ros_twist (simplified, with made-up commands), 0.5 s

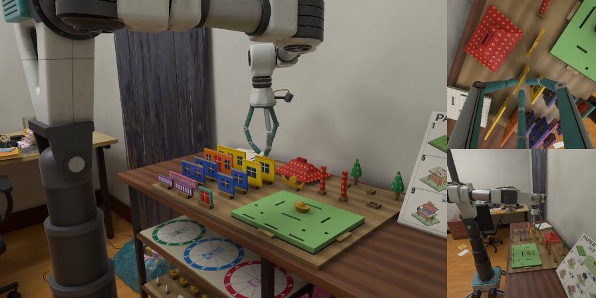R 606 -8 123, 4 0 -100, -100 -1 -4, 22, tips 0 -17 199, 15 9 200, -15 9 200. Base. Camera -210 -776 432, 62 74 -26, 76 -65 -4

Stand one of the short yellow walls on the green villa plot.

twist: {linear: {x: 0.000, y: 0.000, z: -0.063}, angular: {x: -0.01, y: -0.01, z: 0.00}}
gripper: {position: 0.023}
thumb: {thumb_x: 0.000, thumb_y: 0.000, thumb_z: 0.000}
index: {index_x: 0.000, index_y: 0.000, index_z: 0.000}
middle: {middle_x: 0.000, middle_y: 0.000, middle_z: 0.000}
cmd_vel: {linear: {x: 0.000, y: 0.000}, angular: {z: 0.000}}
